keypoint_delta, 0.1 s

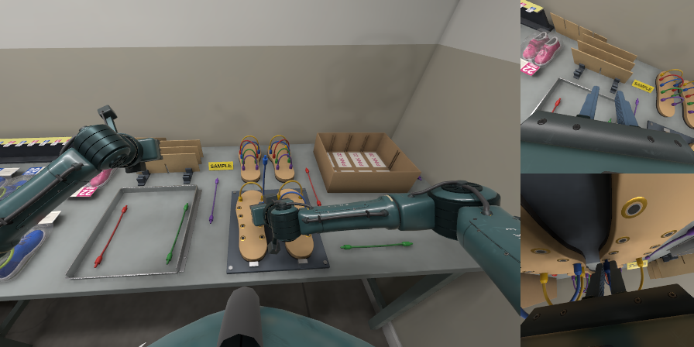R 14 487 409, -19 63 76, -97 1 -25, 11. L -306 327 449, -18 63 75, 97 -2 24, 30. Base. Camera 540, 0 66 75, 100 0 0

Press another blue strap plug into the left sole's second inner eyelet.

R499498501516504502487504495 L500500500 B500500500
